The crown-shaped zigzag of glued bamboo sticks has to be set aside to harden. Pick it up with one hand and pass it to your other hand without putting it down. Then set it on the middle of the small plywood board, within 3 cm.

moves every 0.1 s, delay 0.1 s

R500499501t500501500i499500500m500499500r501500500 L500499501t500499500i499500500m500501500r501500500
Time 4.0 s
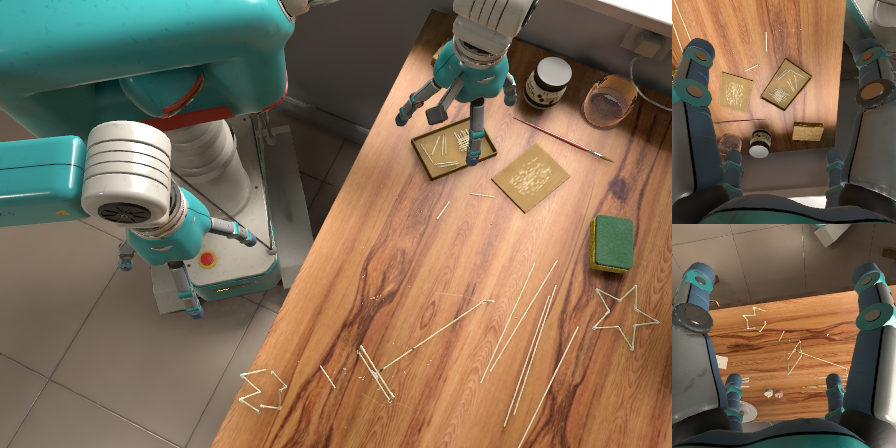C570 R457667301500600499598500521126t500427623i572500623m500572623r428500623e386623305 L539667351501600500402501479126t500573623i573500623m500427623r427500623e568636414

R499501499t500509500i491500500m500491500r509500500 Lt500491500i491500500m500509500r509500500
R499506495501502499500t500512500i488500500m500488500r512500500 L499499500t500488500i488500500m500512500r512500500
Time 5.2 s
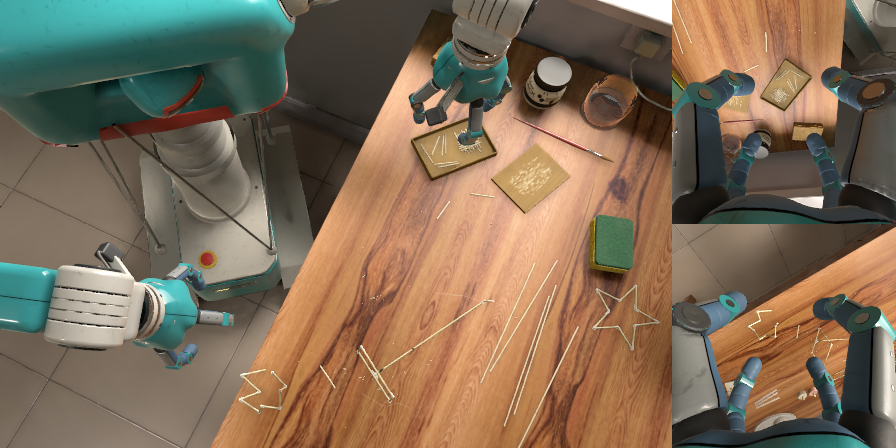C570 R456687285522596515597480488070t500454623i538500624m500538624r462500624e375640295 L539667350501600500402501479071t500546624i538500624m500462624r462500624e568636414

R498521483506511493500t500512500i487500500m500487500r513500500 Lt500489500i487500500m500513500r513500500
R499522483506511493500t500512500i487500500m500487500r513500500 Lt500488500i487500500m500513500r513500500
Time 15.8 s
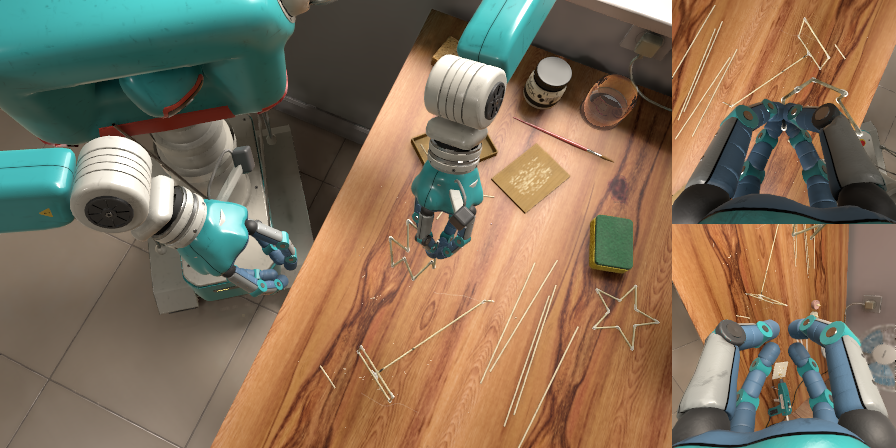C570 R482666296566574484513468406018t500484623i516500623m500516623r484500623e377622303 L535683309494582443427457446000t500506622i506500623m500494623r494500623e567633404

R489498500e490495501 L535517528500519500500e506528538
Re497498501 L534517527500519500500t500494497i490501495m501508496r509501495e504527532
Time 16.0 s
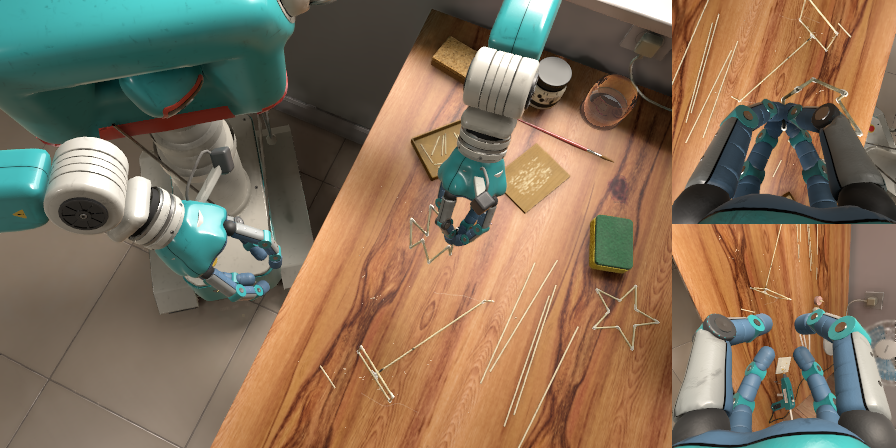C570 R478666296566574484513468406032t500477623i522500623m500522623r478500623e371621302 L542687315487582444421457456000t500506622i506500623m500494623r494500623e568638414

L534517526499519501500i489501494m501509495r510501494e501523527
L535518527500518500500i489501494m501509495r510501494
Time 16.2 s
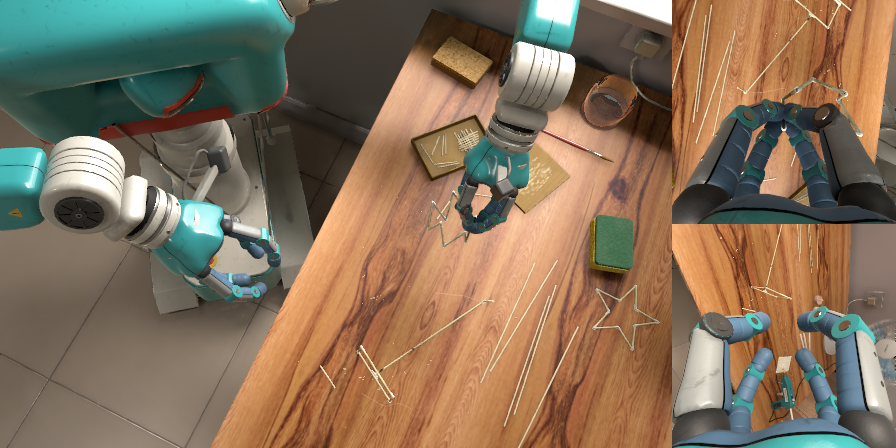C570 R478666296566574484513468406035t500476623i524500623m500524623r476500623e370620302 L549690321479582446416457468000t500506622i506500623m500494623r494500623e569645421

L535518527499519500500m501510495r510501494
L534518526499519500500t500493496i488501493m501511494r511501494
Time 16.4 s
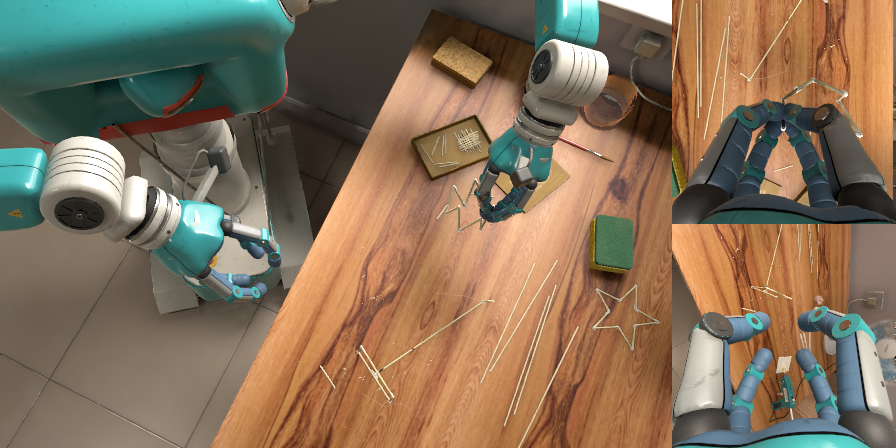C570 R478666296565574484513468406036t500475623i525500623m500525623r475500623e370620302 L557695327471581450413456479000t500506622i506500623m500494623r495500623e569649426

L534519526500519500500i487501492m501511493r511501493
L533520526500519499500i487501492m501512493r512501493
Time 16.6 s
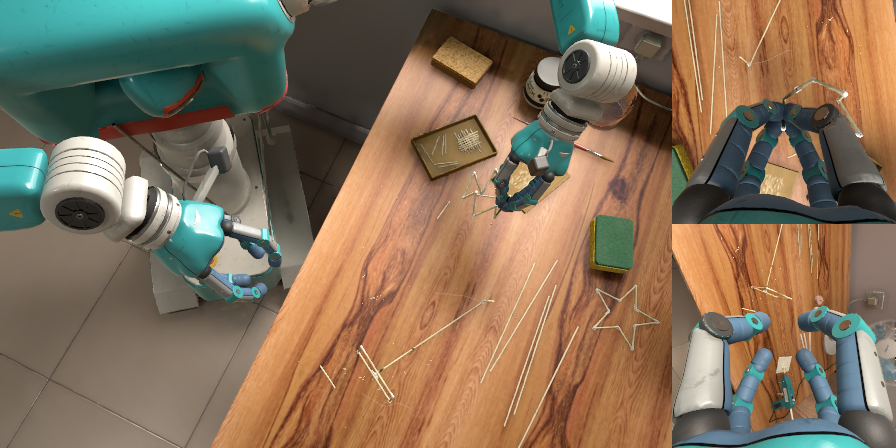C570 R478666296565574484513468406036t500475623i525500623m500525623r475500623e371620302 L564699333464581454411456492000t500506622i506500623m500494623r495500623e569652429

L533521526499519500500i487501492m501511493r512501493e501503497
L533521526499518500500i487501492m501511494r512501493e502499492
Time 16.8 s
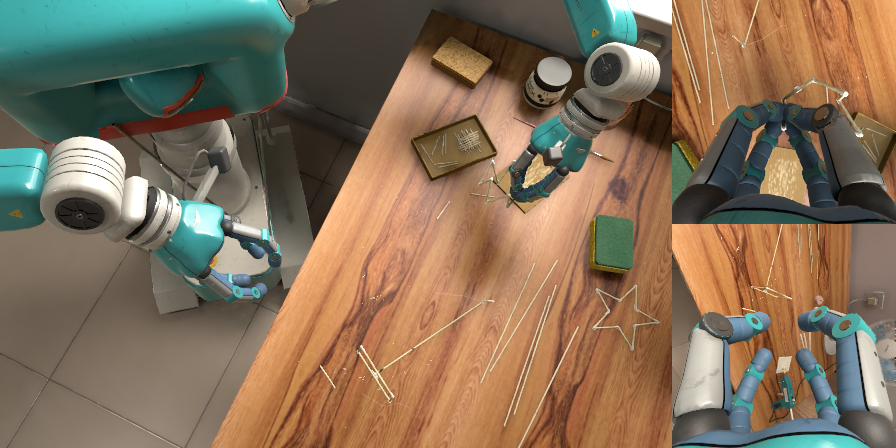C570 R478666296565574484513468406036t500475623i525500623m500525623r475500623e371620302 L571703338458581459410456504000t500506622i506500623m500494623r495500623e569654429

L533522525499518500500i487501492m501511494r512501493
L531524523500519500500i487501492m501511493r512501493
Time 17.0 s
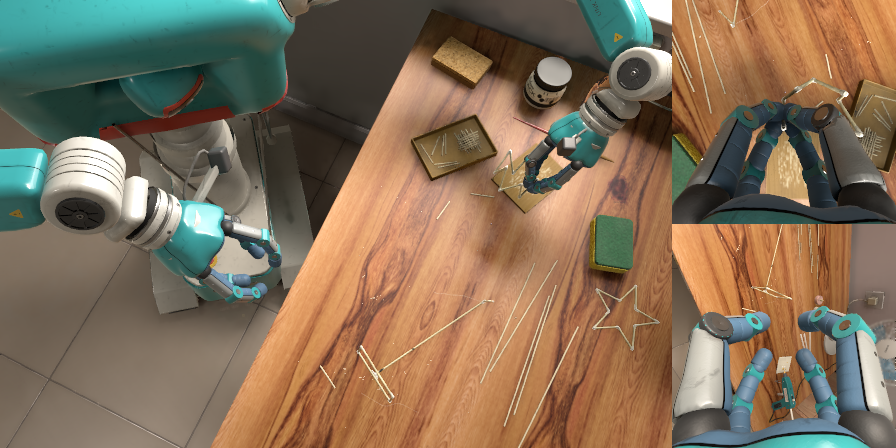C570 R478666296565574484513468406036t500475623i525500623m500525623r475500623e371620302 L580709345451580466413455519000t500506622i506500623m500494623r495500623e570654426

L528525521500516500500i487501492m501511493r512501493
L524525519499513499500i487501492m502511493r511501493
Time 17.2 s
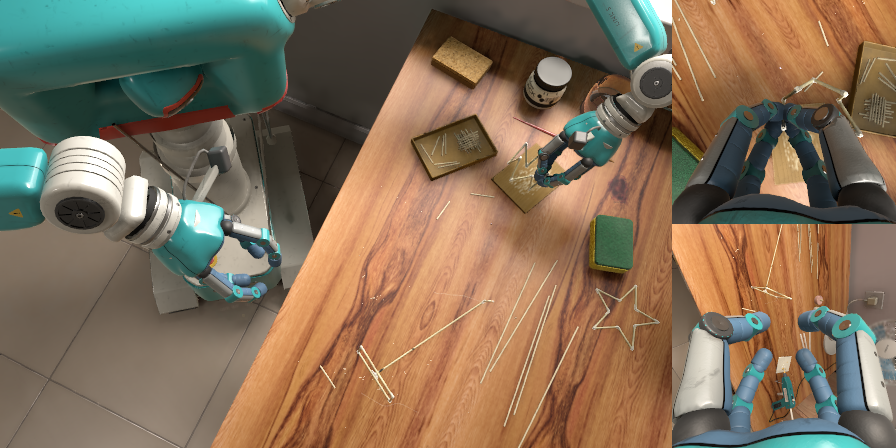C570 R478666296565574484513468406036t500475623i525500623m500525623r475500623e371620302 L585713349448580471415455528000t500506622i506500623m500494623r495500623e571654423

L516523514500508500500i487501492m502511494r511501493
L509519508i487501492m502511494r511501493
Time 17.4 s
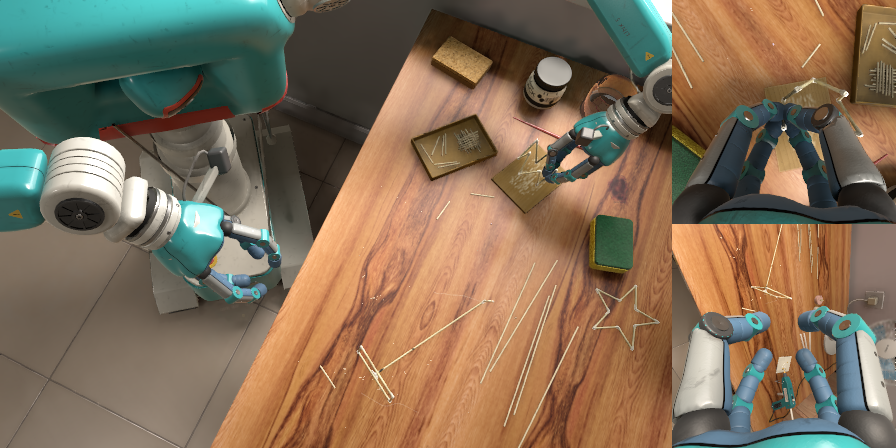C570 R478666296565574484513468406036t500475623i525500623m500525623r475500623e371620302 L590719353446580475417456535000t500506622i506500623m500494622r495500623e572656419

L503510503t500492495i487501492m502511494r511501493
L500503502500500499500i487501492m502511493r511501493
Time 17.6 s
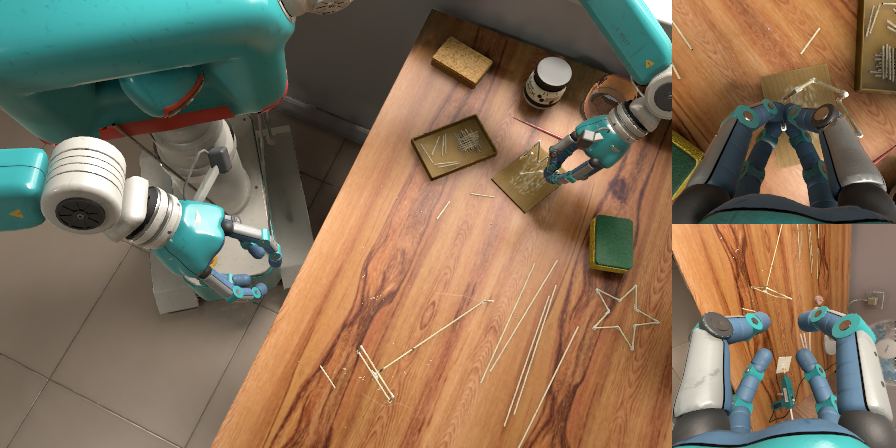C570 R478666296565574484513468406036t500475623i525500623m500525623r475500623e371620302 L591722354445580476418455535000t500506622i506500623m500494623r495500623e572660418

Li487501492m502511493r511501493
Li486501492m502512493r511501493
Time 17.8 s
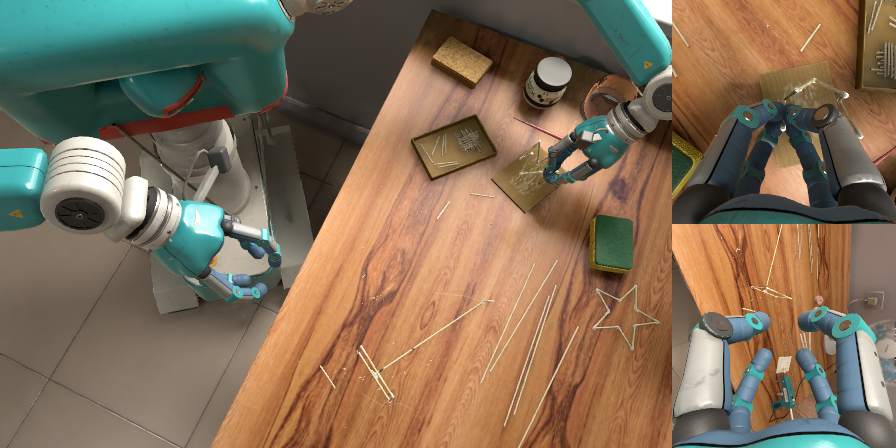C570 R478666296565574484513468406036t500475623i525500623m500525623r475500623e371620302 L591723354446580476418455535000t500505622i506500623m500494623r495500623e572661418

Li486501492m502512493r511501494
Li486501492m502512493r511501494
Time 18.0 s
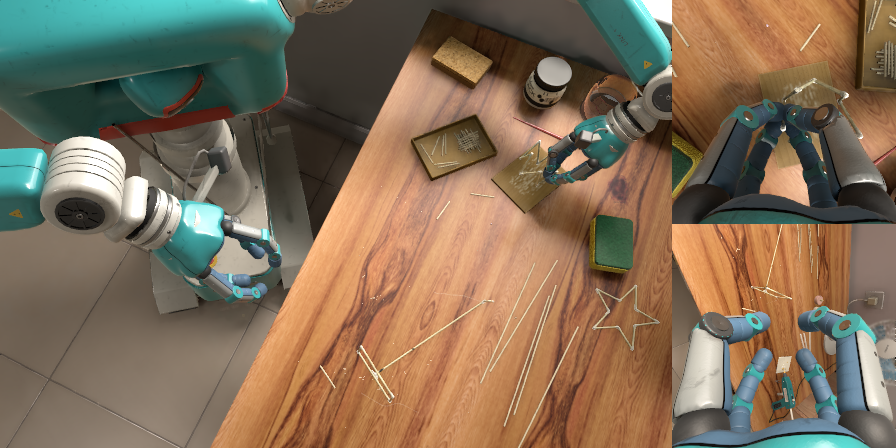C570 R478666296565574484513468406036t500475623i525500623m500525623r475500623e371620302 L591723354446581476418456535000t500505622i506500623m500494623r495500623e572661418

L500500500i486501492m502512493r511501494
L500503499i487501492m502512493r512501493
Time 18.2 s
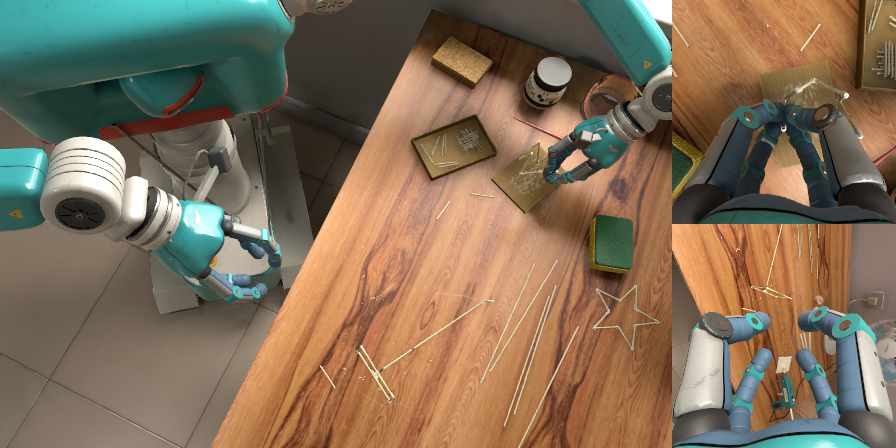C570 R478666296565574484513468406036t500475623i525500623m500525623r475500623e371620302 L591723354446581476418456535000t500505622i506500623m500494623r494500623e572661418

L499506498499500499500i487501492m502512493r512501493
L499507499i487501492m502512493r512501493
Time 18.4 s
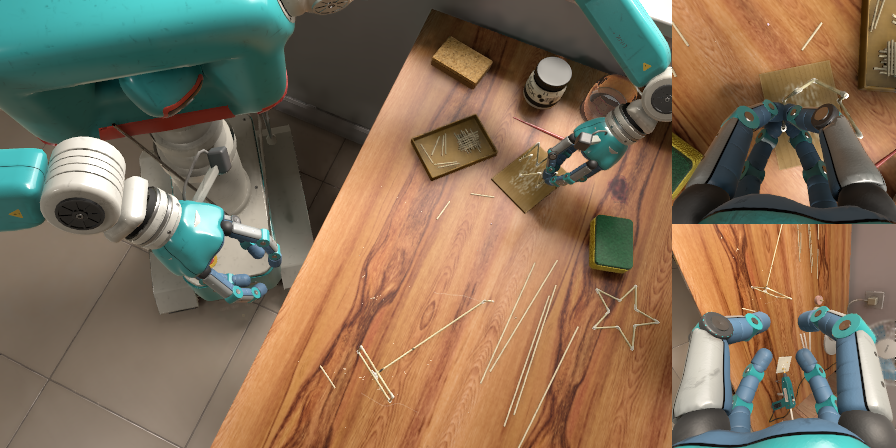C570 R478666296565574484513468406036t500475623i525500623m500525623r475500623e371620302 L591724354446581475418456535000t500505622i505500623m500494623r494500623e572662418

L499507500499500499500i487501492m502512493r512501493
L500506500i487501492m502512493r512501493
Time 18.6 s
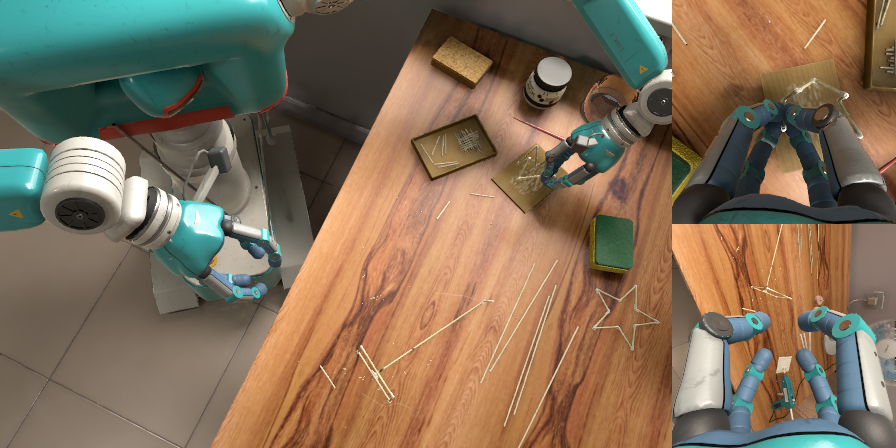C570 R478666296565574484513468406036t500475623i525500623m500525623r475500623e371620302 L591726353447581475417457536000t500505622i505500623m500494623r494500623e572663418

L500504500i487501492m502512493r512501493
L500503500i487501492m502512493r512501493
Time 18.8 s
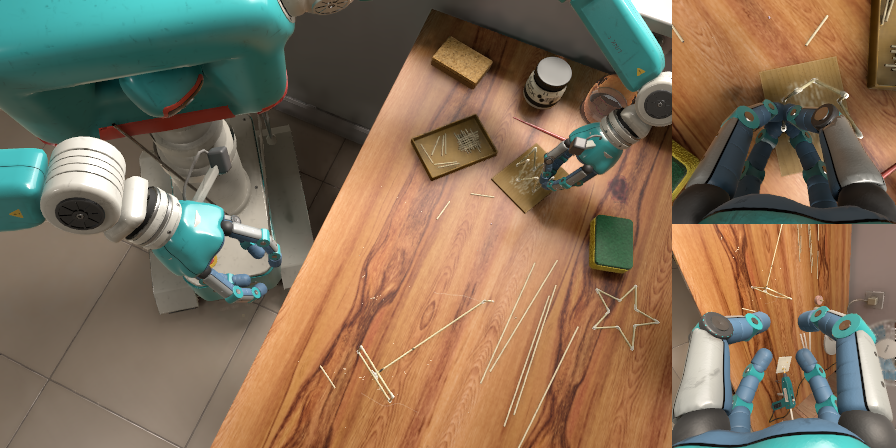C570 R478666296565574484513468406036t500475623i525500623m500525623r475500623e371620302 L591727353447581475417457536000t500505622i505500623m500494623r494500623e572664418

L500502501i487501492m502512493r512501493
Li487501492m502512493r512501493
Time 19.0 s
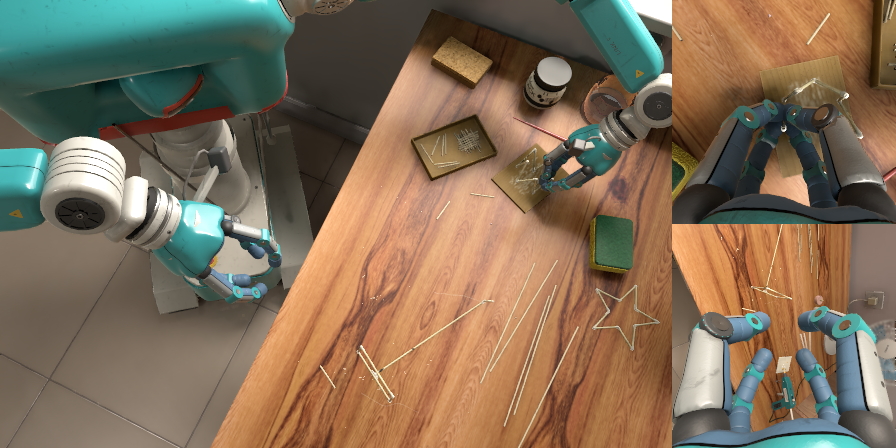C570 R478666296565574484513468406036t500475623i525500623m500525623r475500623e371620302 L591728353447581475417457536000t500505622i505500623m500494623r494500623e572665418

Li487501492m502512493r512501493
Li487501492m502512493r512501493
Li487501492m502512493r512501493
Lt500496498i492501496m501507497r507501497
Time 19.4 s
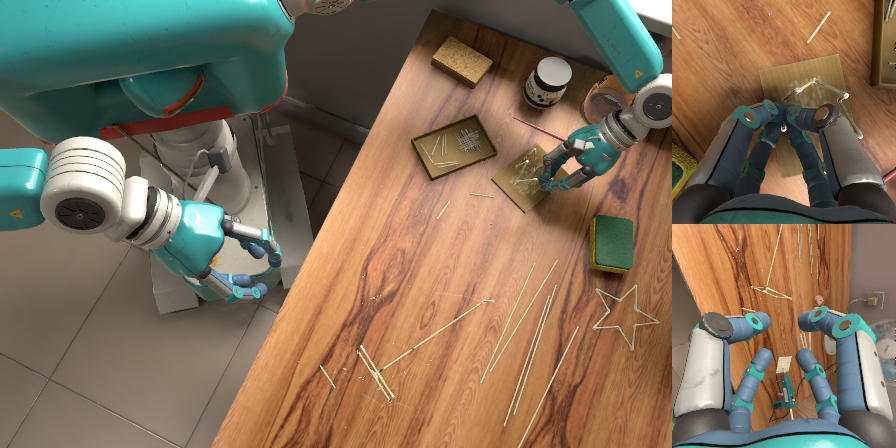C570 R478666296565574484513468406036t500475623i525500623m500525623r475500623e371620302 L591728353447581475417457536000t500505622i505500623m500494623r494500623e572665418

Lt500499500i499500500m500501500r501500500
L500499500t500501500i501500500m500499500r499500500
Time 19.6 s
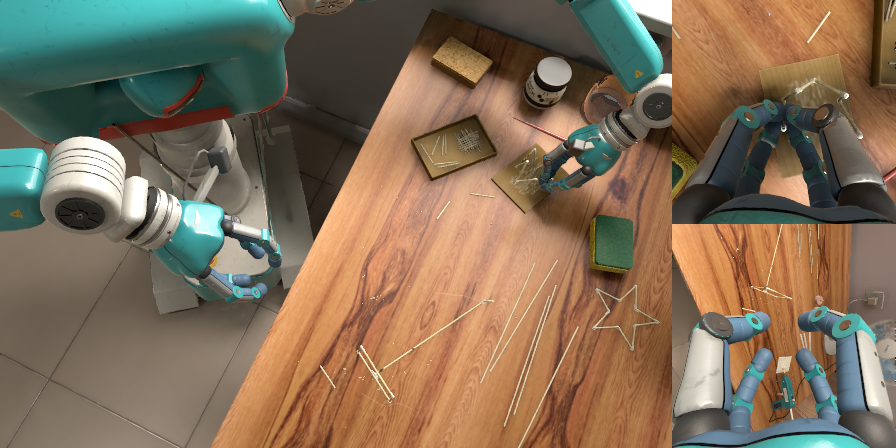C570 R478666296565574484513468406036t500475623i525500623m500525623r475500623e371620302 L591728353447581475417457536000t500506622i506500623m500493623r494500623e572665418

Lt500503499i502500499m500498499r497500499
Lt500504499i503500499m500497499r496500499
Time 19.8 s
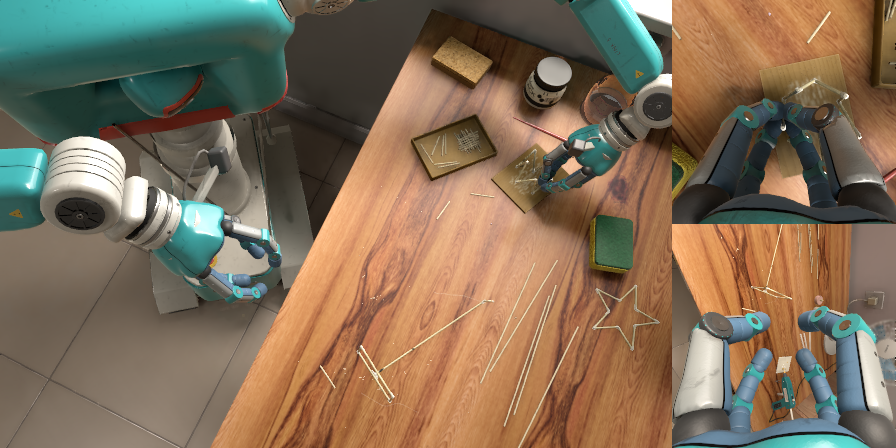C570 R478666296565574484513468406036t500475623i525500623m500525623r475500623e371620302 L591728353447581475417457536001t500507623i507500624m500492623r493500624e572665418

L499499501t500506500i506500500m500495500r494500500
Lm500495500
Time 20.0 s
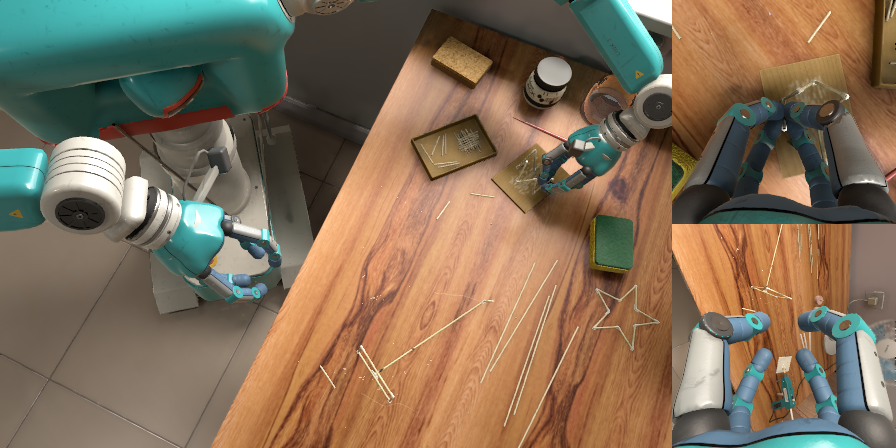C570 R478666296565574484513468406036t500475623i525500623m500525623r475500623e371620302 L591728353447581475417457536006t500510622i509500623m500490623r490500623e572665418

L500497501t500503501
L502495501m500498500
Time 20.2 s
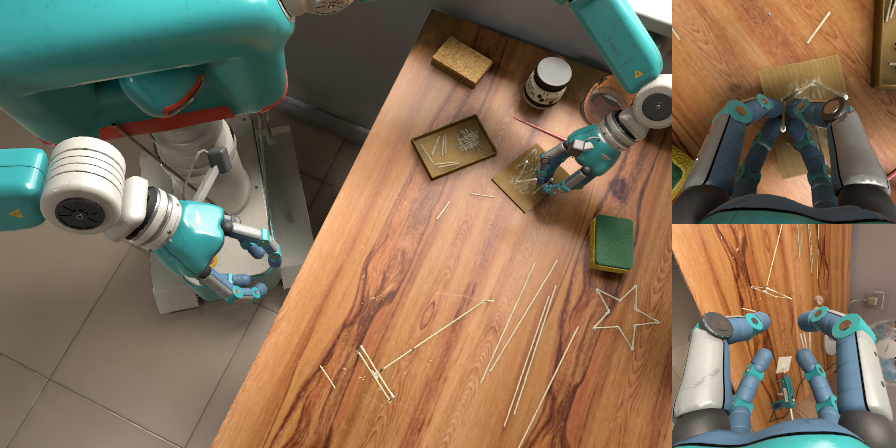C570 R478666296565574484513468406036t500475623i525500623m500525623r475500623e371620302 L591728353447581475417457536011t500513622i512500623m500488623r488500623e572665418

L504491503t500501501
L507486504t500508501i508500500m500492501r492500500
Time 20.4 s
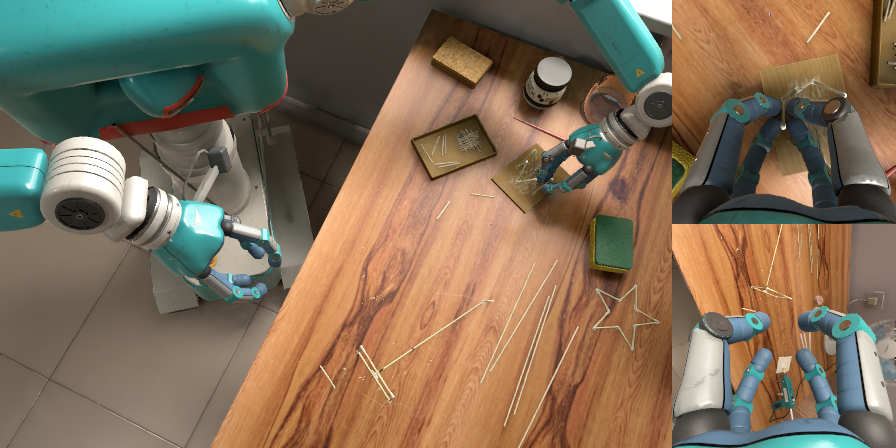C570 R478666296565574484513468406036t500475623i525500623m500525623r475500623e371620302 L592727353447581475417457536013t500513623i513500623m500487623r487500623e572665418

L509480505t500509501i510500500m500490501r491500500
L511473506t500508500e500484497
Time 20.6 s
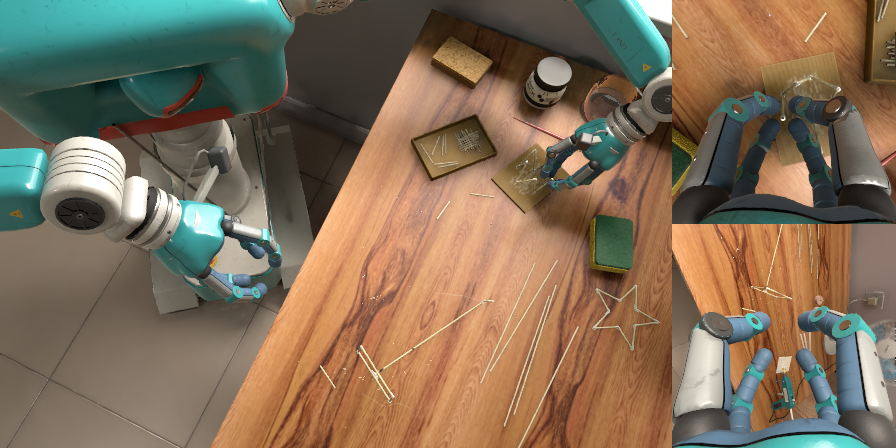C570 R478666296565574484513468406036t500475623i525500623m500525623r475500623e371620302 L593724354447581474417457536019t500517623i516500623m500484623r484500623e572663418

L512467507i505500500m500495500r495500500e499478496
L512465506e499480495
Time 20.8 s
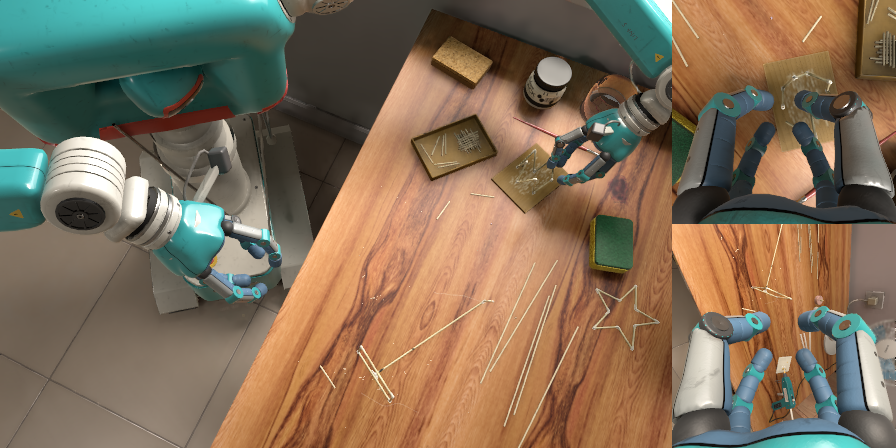C570 R478666296565574484513468406036t500475623i525500623m500525623r475500623e371620302 L596718356447581474417457536030t500522624i522500623m500479624r479500623e572660418

L509468505e499486497
L506473504e499489498
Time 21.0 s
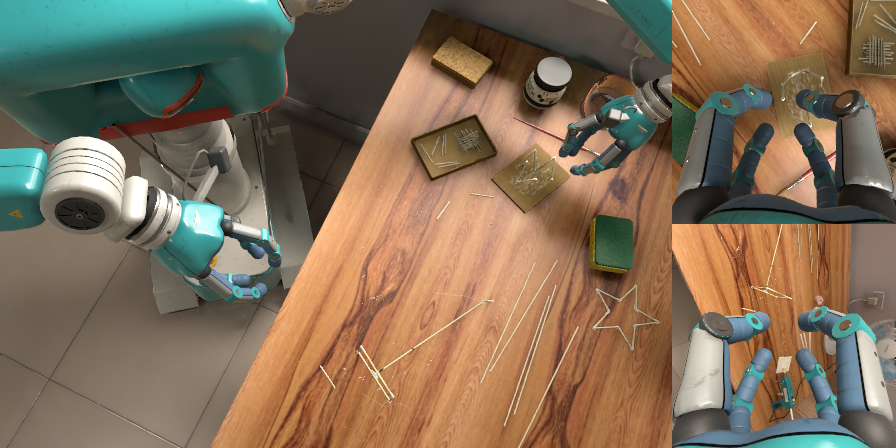C570 R478666296565574484513468406036t500475623i525500623m500525623r475500623e371620302 L598711357447581474417457536032t500523623i523500623m500478623r478500623e572655417

L504480503e498489498
L503487502e499492497
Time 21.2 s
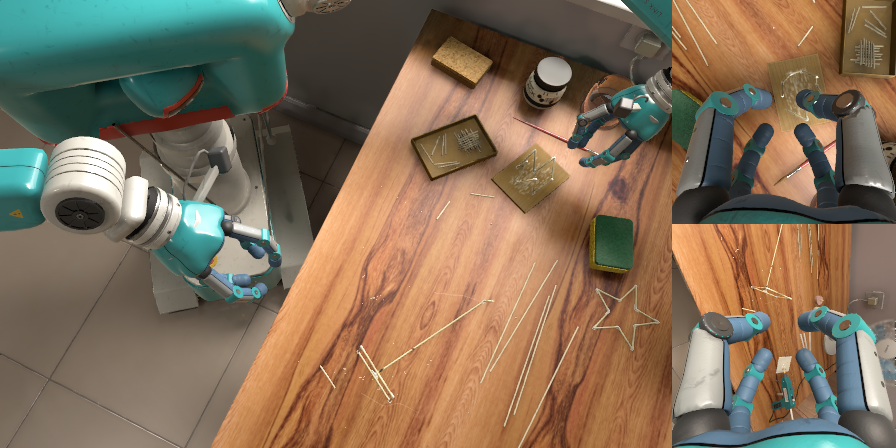C570 R478666296565574484513468406036t500475623i525500623m500525623r475500623e371620302 L599706357447581474417457536032t500523623i523500623m500477623r477500623e572653416

Le500499499
L500498500
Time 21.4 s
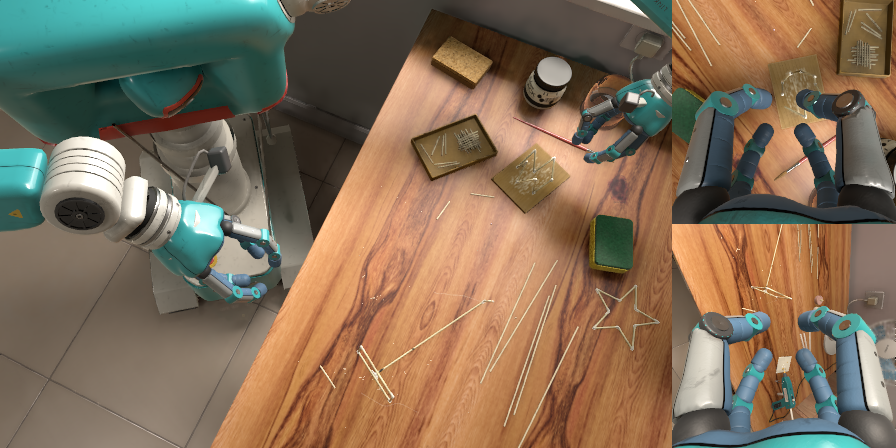C570 R478666296565574484513468406036t500475623i525500623m500525623r475500623e371620302 L600704358447581475417457536032t500523623i523500623m500477623r477500623e572651416

hold
hold
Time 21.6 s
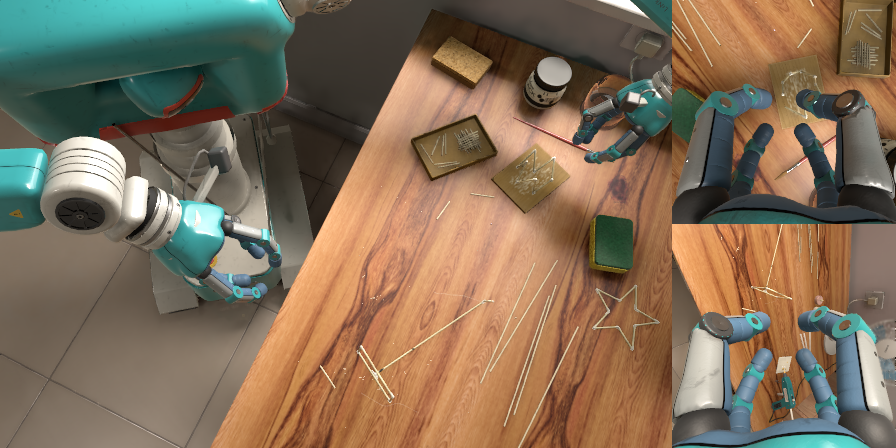C570 R478666296565574484513468406036t500475623i525500623m500525623r475500623e371620302 L600704357447581475417457536032t500523623i523500623m500477623r477500623e572651416

hold
hold
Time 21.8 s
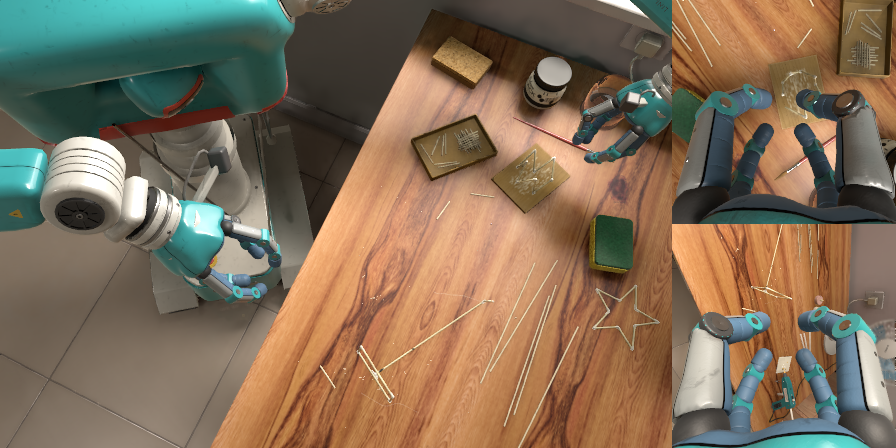C570 R478666296565574484513468406036t500475623i525500623m500525623r475500623e371620302 L600704357447581475417457536032t500523623i523500623m500477623r477500623e572651416

hold
hold
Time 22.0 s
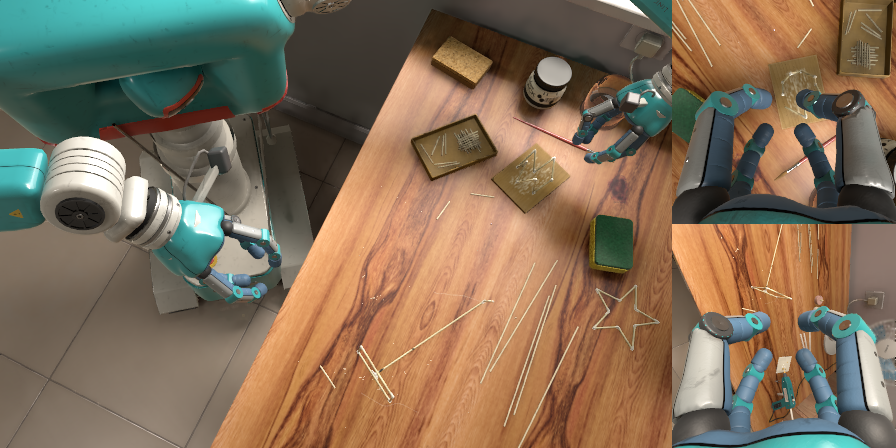C570 R478666296565574484513468406036t500475623i525500623m500525623r475500623e371620302 L600704357447581475417457536032t500523623i523500623m500477623r477500623e572651416

hold
hold
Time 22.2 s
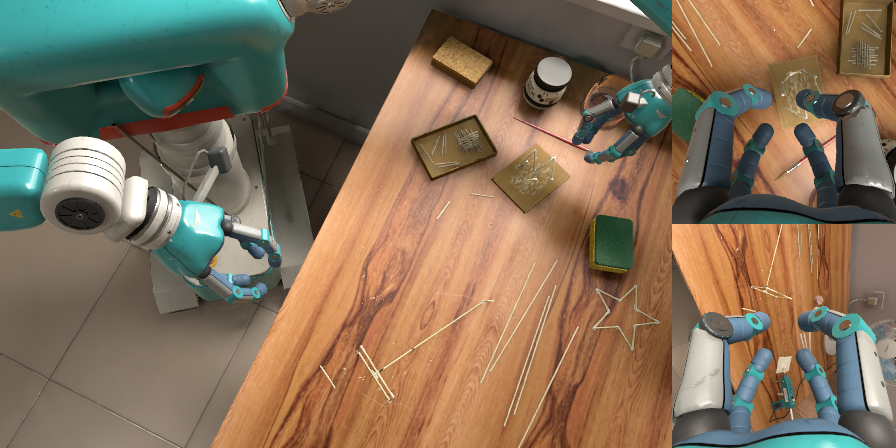C570 R478666296565574484513468406036t500475623i525500623m500525623r475500623e371620302 L600704357447581475417457536032t500523623i523500623m500477623r477500623e572651416

hold
hold
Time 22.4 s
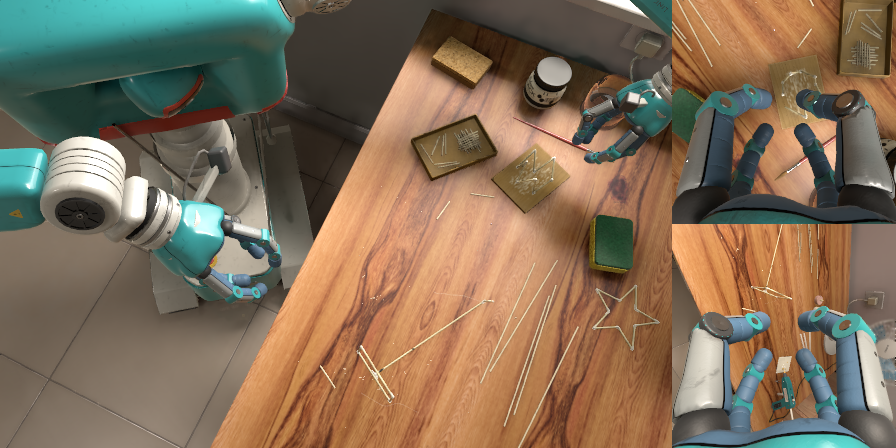C570 R478666296565574484513468406036t500475623i525500623m500525623r475500623e371620302 L600704357447581475417457536032t500523623i523500623m500477623r477500623e572651416

done
